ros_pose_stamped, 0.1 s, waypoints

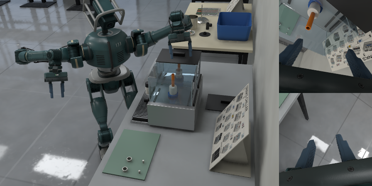R 481 -346 305, 49 -13 -86, 19 -95 25, 44. L 484 338 403, 44 -5 -90, 13 99 1, 92. Base. Camera 1886 -220 1158, -82 18 -55, 26 96 -7
right_pose: {position: {x: 0.4809, y: -0.3463, z: 0.3048}, orientation: {x: 0.957, y: 0.124, z: 0.241, w: 0.101}}
right_gripper: {position: 0.0441}
left_pose: {position: {x: 0.4835, y: 0.3380, z: 0.4029}, orientation: {x: 0.063, y: 0.972, z: -0.010, w: 0.227}}
left_gripper: {position: 0.0923}
base: {forward: 0.0000, left: 0.0000, turn_left: 0.000}

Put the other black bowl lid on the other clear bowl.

right_pose: {position: {x: 0.4810, y: -0.3456, z: 0.3045}, orientation: {x: 0.958, y: 0.123, z: 0.238, w: 0.100}}
left_pose: {position: {x: 0.4836, y: 0.3381, z: 0.4027}, orientation: {x: 0.062, y: 0.972, z: -0.009, w: 0.228}}
base: {forward: -0.0004, left: -0.0004, turn_left: -0.020}
